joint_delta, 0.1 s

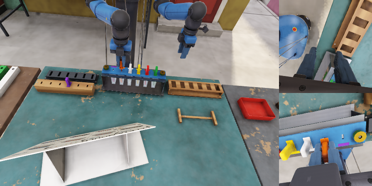R joints -31 16 89 0 -105 33, 466 17 166, 0 0 -100, -3 -100 0, 15. L joints 23 -3 118 0 -115 -104, 376 340 189, 0 0 -100, 99 16 0, 38. Torso joints 815. Base. Camera 1072 85 692, -62 5 -78, -3 100 8

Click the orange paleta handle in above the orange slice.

R500496471500534500491 B500500500
